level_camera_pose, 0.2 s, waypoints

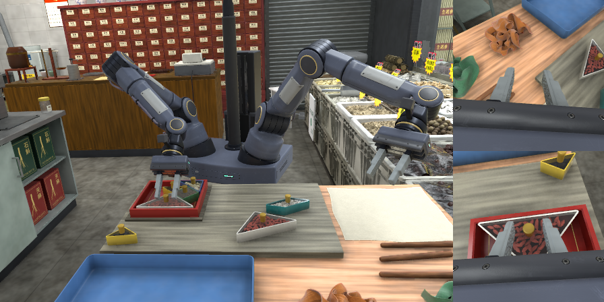R -203 461 920, -10 66 -75, -99 0 13, 40. L 334 339 722, -62 59 -51, -64 0 77, 40. Camera 538, -2 34 94, 100 5 0
R449615480490566425401500513040 L584585431438559449436500577040

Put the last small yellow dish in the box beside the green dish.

L583585431
